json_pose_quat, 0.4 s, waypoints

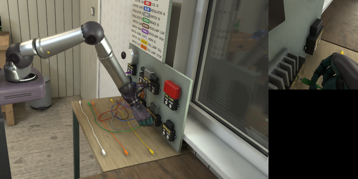R 622 -265 47, 44 1 -90, -7 -100 -5, 0, tips 17 36 107, 18 56 110, 6 45 63, -10 43 56, -22 42 51. Base. Camera -85 -1220 742, 49 78 -39, 86 -50 7
{"arm": {"position": [0.622, -0.265, 0.047], "rotation": [0.015, -0.974, 0.038, -0.224], "gripper": 0.000, "thumb": [0.017, 0.036, 0.107], "index": [0.018, 0.056, 0.110], "middle": [0.006, 0.045, 0.063], "ring": [-0.010, 0.043, 0.056], "little": [-0.022, 0.042, 0.051]}, "base": [0.000, 0.000, 0.000]}

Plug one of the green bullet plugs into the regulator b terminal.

{"arm": {"position": [0.637, -0.263, 0.049], "rotation": [0.015, -0.973, 0.036, -0.227], "thumb": [0.020, 0.057, 0.093], "index": [0.024, 0.034, 0.093]}}
